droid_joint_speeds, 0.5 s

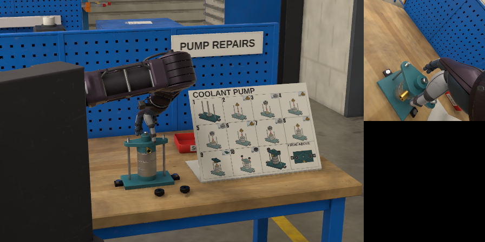R joints 72 123 -97 94 120 -34 -33, 220 -597 155, 0 0 -100, 98 -20 0, 75, tips 12 -4 104, 20 83 105, 5 83 106, -8 34 55, -18 33 50. Torso joints 676. Base. Camera -1015 493 712, 67 -68 -30, -71 -70 0

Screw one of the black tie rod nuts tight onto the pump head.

[0.18, 0.31, 0.16, -0.11, 0.17, -0.51, -0.41, 0.37, 0.000, 0.033, 0.000, 0.000, -0.026, 0.000, 0.000, -0.027, -0.001, 0.000, 0.000, 0.000, 0.000, 0.000, 0.000, 0.000, 0.000, 0.000, 0.000]
